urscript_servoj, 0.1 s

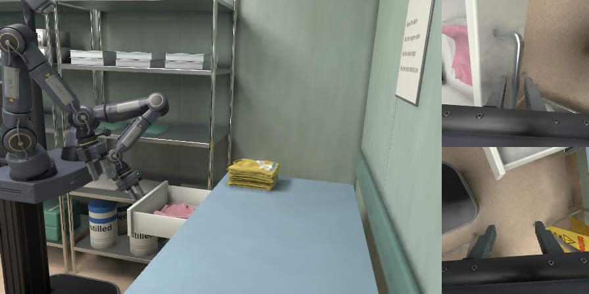R joints -45 17 -30 137 -41 19 -23, 352 -140 971, 31 5 -95, 92 -28 28, 61. L joints 15 72 14 137 -158 69 52, 358 142 776, 54 0 -84, -84 1 -54, 27. Torso joints 562. Base. Camera 1085 -1266 1409, -24 94 -24, 97 26 3
servoj([-0.7838, 0.3028, -0.5262, 2.3978, -0.7182, 0.3278, -0.3938]) # right
rq_move(114) # right
servoj([0.2697, 1.2484, 0.2436, 2.3957, -2.7508, 1.2003, 0.9147]) # left
rq_move(192) # left
set_torso([0.562])
set_base([0.000, 0.000, 0.0000])

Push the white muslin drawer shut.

rq_move(254) # left
